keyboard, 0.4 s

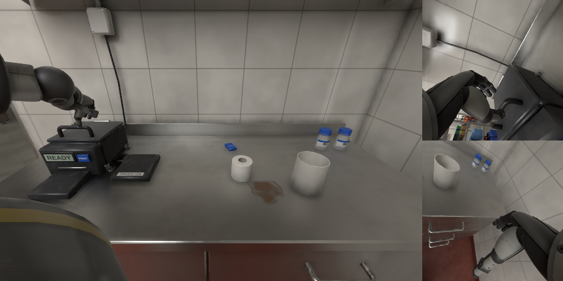R 341 195 109, -6 100 -6, 70 9 71, 81, tips 13 -10 103, 18 89 104, 3 90 105, -11 90 102, -24 88 86. L -398 188 517, -45 85 26, -1 29 -96, 36, tips 13 -15 104, 18 -63 105, 3 -63 105, -10 -64 102, -23 -66 92. Camera 359, 0 45 89, 100 0 0

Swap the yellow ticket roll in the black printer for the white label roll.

R> a2 r2 s2 i1 L> a2 f2 s2 i1 l1
